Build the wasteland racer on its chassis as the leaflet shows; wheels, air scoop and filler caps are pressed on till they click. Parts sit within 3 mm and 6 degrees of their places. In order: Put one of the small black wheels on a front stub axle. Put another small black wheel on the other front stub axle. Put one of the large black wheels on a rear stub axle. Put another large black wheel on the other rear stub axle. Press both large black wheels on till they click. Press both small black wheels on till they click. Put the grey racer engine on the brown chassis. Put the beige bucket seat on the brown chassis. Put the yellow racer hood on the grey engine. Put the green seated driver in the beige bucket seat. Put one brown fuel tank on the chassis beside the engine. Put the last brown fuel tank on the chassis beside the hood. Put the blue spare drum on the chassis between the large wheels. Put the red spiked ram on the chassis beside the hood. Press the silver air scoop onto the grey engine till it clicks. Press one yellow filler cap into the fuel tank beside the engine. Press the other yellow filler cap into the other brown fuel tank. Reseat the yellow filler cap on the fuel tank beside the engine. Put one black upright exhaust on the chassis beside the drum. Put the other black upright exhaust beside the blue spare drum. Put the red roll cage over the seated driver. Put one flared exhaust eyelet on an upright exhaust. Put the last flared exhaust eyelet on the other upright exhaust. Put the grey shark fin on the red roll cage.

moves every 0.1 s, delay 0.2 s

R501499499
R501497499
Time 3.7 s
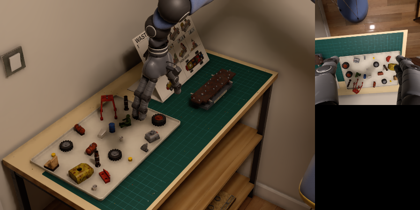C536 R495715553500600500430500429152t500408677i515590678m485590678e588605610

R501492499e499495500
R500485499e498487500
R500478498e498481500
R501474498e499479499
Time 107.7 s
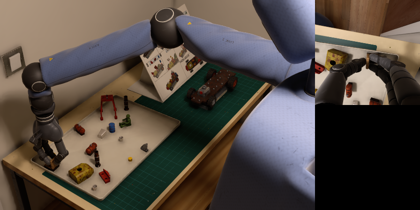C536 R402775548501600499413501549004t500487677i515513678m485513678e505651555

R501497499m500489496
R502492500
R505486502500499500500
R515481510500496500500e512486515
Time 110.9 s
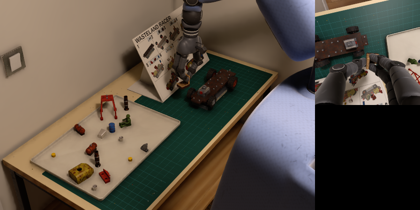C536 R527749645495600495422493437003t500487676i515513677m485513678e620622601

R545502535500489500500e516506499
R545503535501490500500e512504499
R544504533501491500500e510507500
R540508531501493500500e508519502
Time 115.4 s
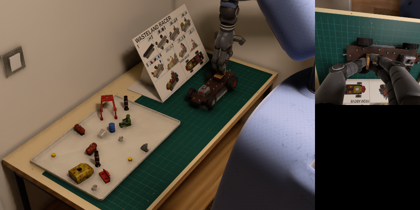C536 R565759674497600497443496418003t500487676i515513677m485512678e637633601

R500503499
R500502498
R500501498
hold
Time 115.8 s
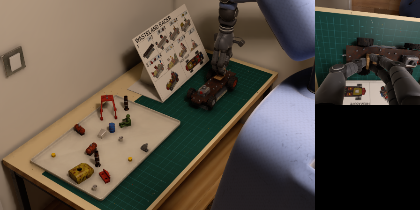C536 R565761674497600497443496418003t500487676i515513677m485512678e637634601

hold
Rt500506498i500495499m500494498
R500498498t500501500i500499500m500499500
Rt500498500i500501500m500501500
Rt500497500i500503500m500503500
Rt500497499i500504499m500504499
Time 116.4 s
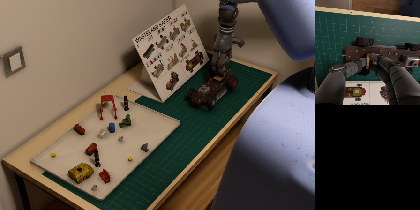C536 R565761674497600497443496418005t500486677i515514678m485513678e637634601

R500496498t500491500i500509500m500509500
R498486497500501500500t500484500i500516500m500516500
R495475494t500477501i500523501m500522501
R485470483500505500500t500481500m500519500e496487499
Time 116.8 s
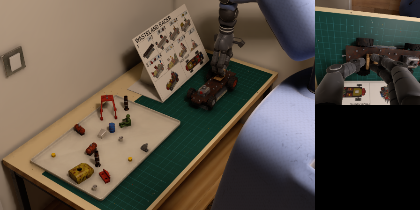C536 R565761674497600497443496418017t500480676i515520677m485519678e637634601

R473472471499509499500t500488500i500512500
R464478462499513499500m500506500
R460485459500515499500t500498500
R459490458500516499500e487500502
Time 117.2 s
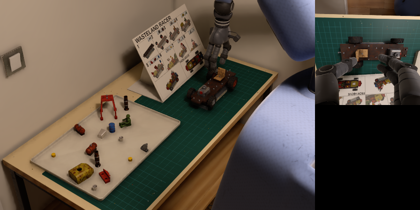C536 R557750666497600497435496424058t500459677i515540678m485539678e638628600

R458493457499516500500e482500503
R458495456499516500500e481501503
R458497456499516500500
R458499456499516500500
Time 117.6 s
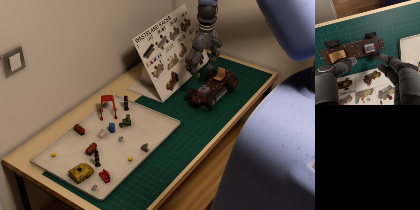C536 R537746647498600498417497444061t500458677i515541678m485541678e631627601

R458500457500516500500
R459500457500517500500e470505503
R458501456499517500500e464495501
R458502456499516500500e460490499
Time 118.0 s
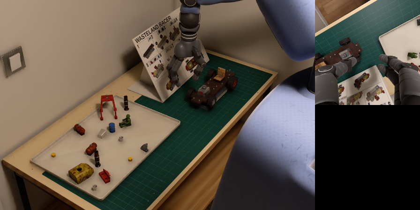C536 R519747629498600499406498466061t500458677i515541678m485541678e621629602

R459502457500516500500e461497499
R459503457500516500500e461505499
R459504457500516500500
R459505457499516500500
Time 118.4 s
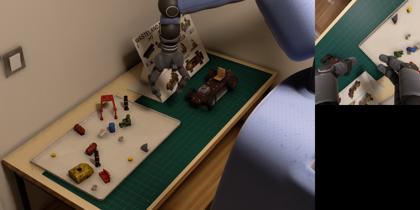C536 R503748613498600499401498487061t500458677i515541678m485541678e608626602

R459505457499516500500e458510496
R459506457500516500500e454498492
R458505456500516500500e451495489
R458505456500516500500e453503489
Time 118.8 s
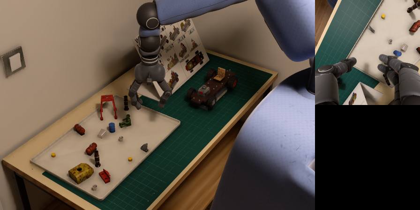C536 R483751594499600499401499514061t500458677i515541678m485541678e585628600

R459506457500516500500e455512489
R459507458500515500500e454515487
R459508458500515500500e454515485
R459509457500515500500e454516483
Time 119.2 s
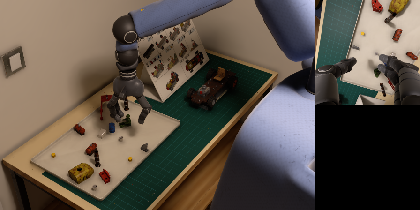C536 R465754576500600499407500536061t500458677i515541678m485541678e565630595

R459509457500515500500e456516482
R459509457500514500500
R459509458500514500500
R460512457500513500500
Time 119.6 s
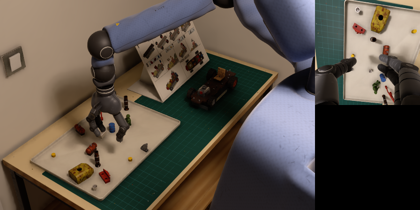C536 R449758561500600499416501554061t500458677i515541678m485541678e550634589

R460513458501512501500e457519473
R462514461501510501500e460516472
R466514465500508501500e463516471
R477515474500504500500
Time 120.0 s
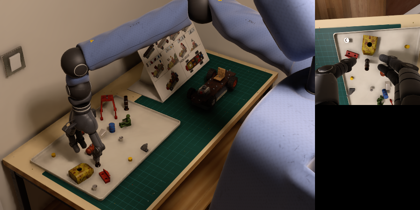C536 R430764542501600499429501570061t500458677i515541678m485541678e526643575

R487512485
R495508494
R499503498
hold
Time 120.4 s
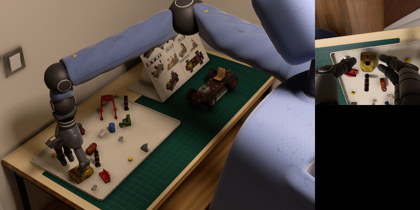C536 R423770535501600499431501572061t500458677i515541678m485541678e518648569

hold
hold
hold
hold
R500500499
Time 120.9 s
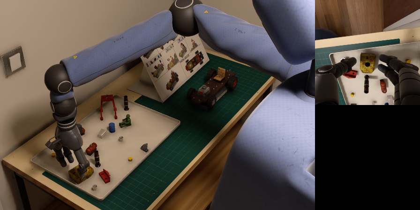C536 R423770535501600499431501572061t500458677i515541678m485541678e519648569

hold
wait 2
R500504499500501500500
R500508499
R501512499
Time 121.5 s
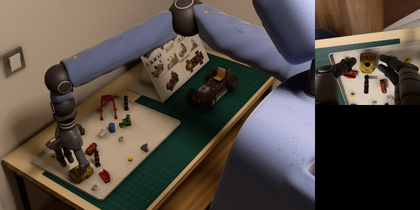C536 R423771535501600499431501572061t500458677i515541678m485541678e519648569

R500514499
R500513499
R500508498
R500503498
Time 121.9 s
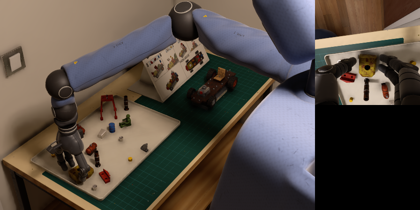C536 R423777535501600499432501573061t500458677i515541678m485541678e518652569

hold
hold
R500500499t500504500i500496500m500496500
Rt500505500i500495500m500495500
Rt500505500m500495500
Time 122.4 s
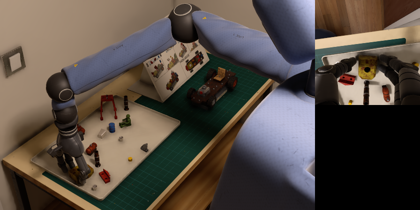C536 R423778535501600499432501573061t500458677i515541678m485541678e518654569

R500499498t500505500i500495500m500495500
Rt500501500i500495500m500499500
Ri500495500
Rt500506499i500497500m500495499
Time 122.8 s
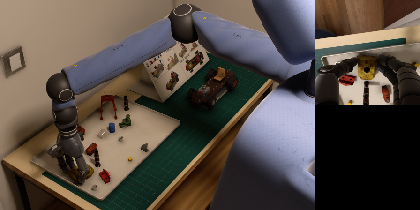C536 R423779535501600499432501573051t500463677i515536678m485536678e518654569

R500497499t500512497i500494498m500491498
R500492499t500517495i500490497m500488497
R501484500500499501500t500516496m500488497
R504471503501496501500i500489497m500487497e506481505
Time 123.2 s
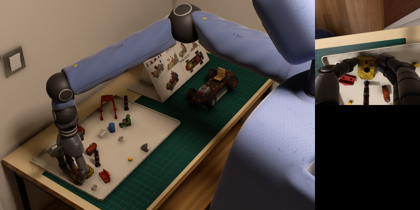C536 R423778535501600499432501573049t500464677i515535678m485536678e518654569

R509460507501493500500e509470507
R516453513500486499500i500489498e517464512
R524454520500480499500e524464516
R530457528500474499500e532465520
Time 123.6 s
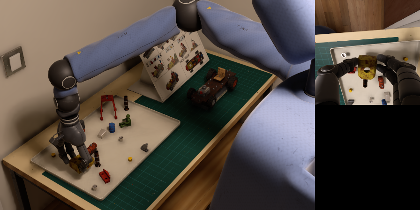C536 R425765537499600500426500567048t500464676i515535678m485535678e521646571

R534463532500470499500e535468520
R537470535500468499500e539470520
R539475536500466499500e541471519
R541479537500465499500e542474518
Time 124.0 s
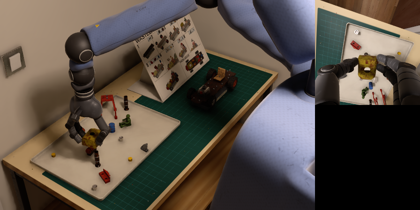C536 R438749550499600500406499533048t500464676i515535678m485535678e535630580

R541482537500465499500e542477516
R541484538500464499500e542479514
R542487538500464499500e542481512
R543489538500464499500e542483511
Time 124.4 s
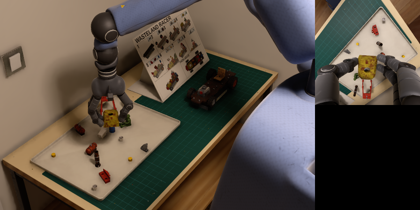C536 R456741566499600500402499482048t500464676i515535678m485535678e554618587

R542491539500464499500e542485510
R542492539500464499500e541486508
R542494538501464499500e540489507
R542495538501464500500e539489505
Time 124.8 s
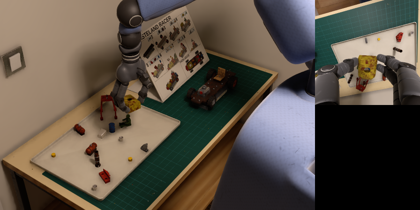C536 R474737583500600499424499434048t500464676i515535678m485535678e573610592

R543497538500465500500e538490504
R543499539500465499500e536492503
R542499539501465500500e534494502
R542501539501465500500e533495502
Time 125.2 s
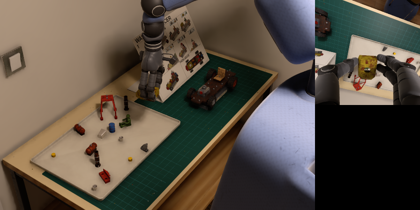C536 R493736599499600499468499405048t500464676i515535678m485535678e591604594

R542501539501466500500e532499502
R542503538501466500500e538517508
R543505539501467500500e542531511
R543507539501468499500e540534510
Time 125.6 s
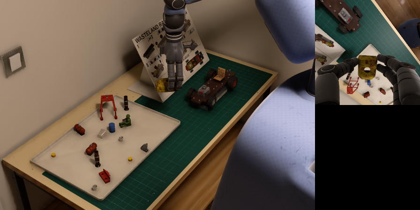C536 R511737617499600499518500402048t500464676i515535678m485535678e606601595

R542509538501469499500e534533508
R541511537501471500500e531527505
R540514537501473500500
R536517533501479500500e519522503
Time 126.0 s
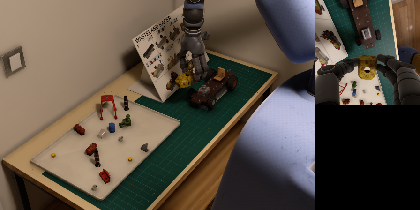C536 R532742636499600499565500424048t500464676i515535678m485535678e628616598

R531520528501485500500e517527504
R520521517
R510517508501498500500
R502508501
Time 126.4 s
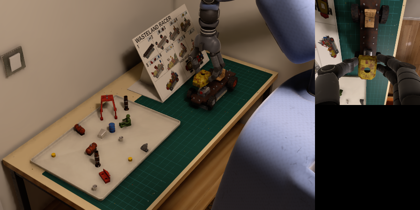C536 R545750647499600499580500441048t500464676i515535678m485535678e634622599

R500502499
hold
hold
hold
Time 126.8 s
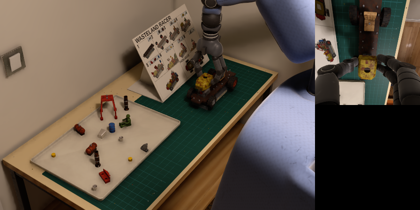C536 R546754648500600500581500441048t500464676i515535678m485535678e636626599

hold
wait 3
R499497498
hold
R499497498
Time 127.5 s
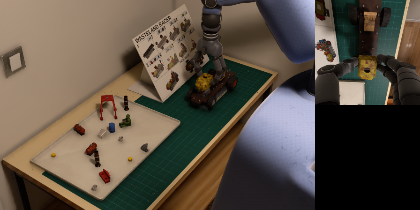C536 R546754649499600500581500441048t500464676i515535678m485535678e636626599

hold
hold
R500502498499499500500
R500507499498499500500
R500514499
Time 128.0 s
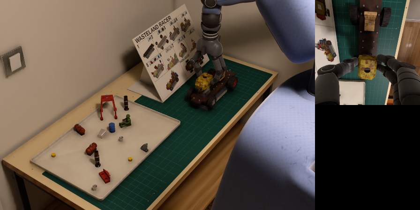C536 R546753648499600500581500441048t500464676i515535678m485535678e635625599

R500517499e495518504
R500515498e500519503
R500511498e499519503
R500507498
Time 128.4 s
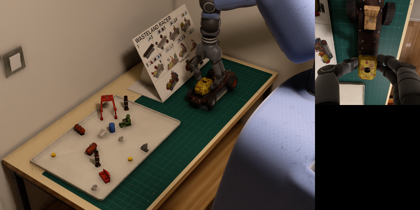C536 R546760649500600498581499442048t500464676i515535678m485535678e634629600

R500505499
R500505499
R500505498
hold
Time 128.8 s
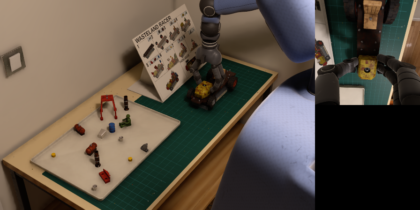C536 R546764649500600498581499442048t500464676i515535678m485535678e634634601

hold
hold
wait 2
Rt500507499i500494499m500493499
Rt500499500i500499500m500499500
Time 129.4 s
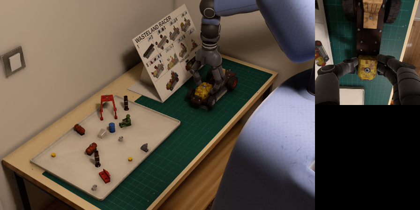C536 R546765648499600498581499442050t500463677i515535678m485536678e634635601

Rt500499500i500502500m500502500
Rt500498500i500503500m500503500
Rt500497500i500504500m500504500
R500496499t500495500i500504500m500504500
R500488499
R500481498
R500484498t500499500
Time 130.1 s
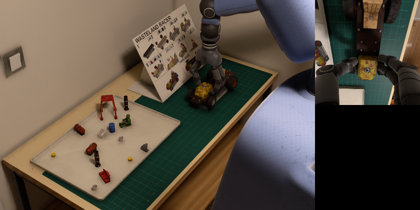C536 R546765648499600498581499442057t500460677i515539678m485540678e634635601

hold
hold
hold
hold
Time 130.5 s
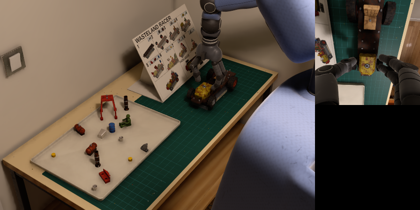C536 R546760648499600498581500442061t500458676i515540678m485541678e635633601

hold
hold
hold
R495491497500502500500t500508500i500492500m500491500
R488484493500504500500t500503500i500498500m500498500
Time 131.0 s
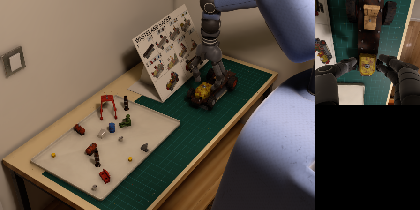C536 R546760648499600498581499442061t500458676i515540678m485541678e635633601

R475483487501507500500t500511498i500491499m500491498
R463487481501511499500t500505500i500495500m500494500e472497503
R455492477500513499500m500495500e463500504
R452495476500514500500t500503501i500496501m500496501e463501503
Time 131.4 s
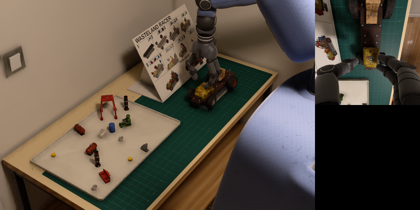C536 R536755644499600499574500433044t500467676i515533678m485533677e629631601

R452498476500515500500t500508499i500493499m500494499
R453499475500515500500t500502500i500498500m500498500
R452501475500514500500
R452502476501514500500
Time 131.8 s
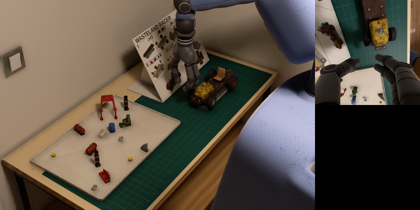C536 R518754636500600499560499420035t500471676i515528678m485529678e618631602

R451504476501514500500
R452504476501514500500e456509497
R452505475500513500500e455508495
R452506476500513501500e452502492
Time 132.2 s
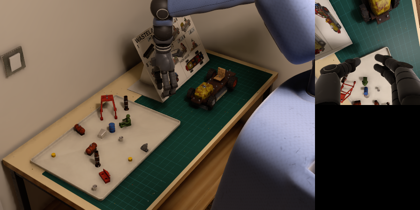C536 R495756625500600500540500408037t500470676i515529678m485529678e595635602

R453508476501513500500e452501490
R454508476501512500500e453505489
R457511477501510500500
R463513481500507501500
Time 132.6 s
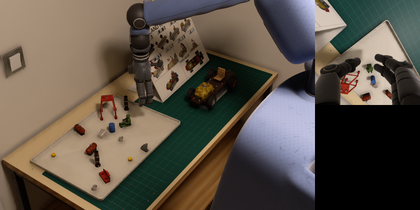C536 R475760616501600500522500402037t500470676i515529678m485529678e575635598

R475513487500504501500
R487512493
R496507496
R498501498
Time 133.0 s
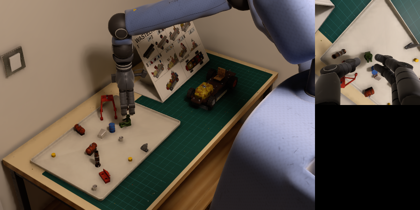C536 R464766611501600500515500401037t500470676i515529678m485529678e565639596

hold
hold
hold
R500501499
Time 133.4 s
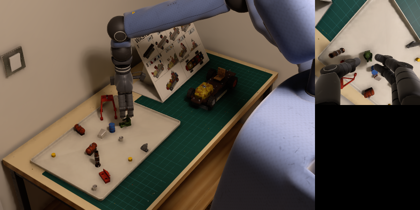C536 R463767610500600500515500401037t500470676i515529678m485529678e563641595

R499504499501500500500
R499510499
R499514498
R500517498
R500516498
